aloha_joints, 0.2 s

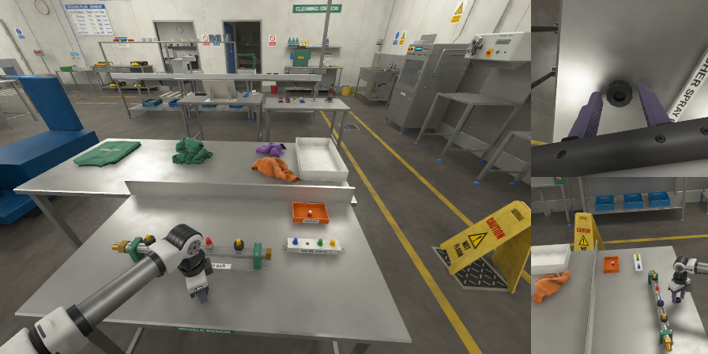R joints -98 87 98 126 97 86 -149, 555 219 20, 0 0 -100, 86 50 0, 48. Torso joints 642. Base. Camera 259 6 633, 83 5 -55, 6 -100 0
[-1.710, 1.515, 1.711, 2.202, 1.697, 1.493, -2.601, 0.43, 0.642, 0.000, 0.000, 0.000]

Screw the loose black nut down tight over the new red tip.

[-1.710, 1.510, 1.722, 2.200, 1.708, 1.487, -2.601, 0.43, 0.642, 0.000, 0.000, 0.000]
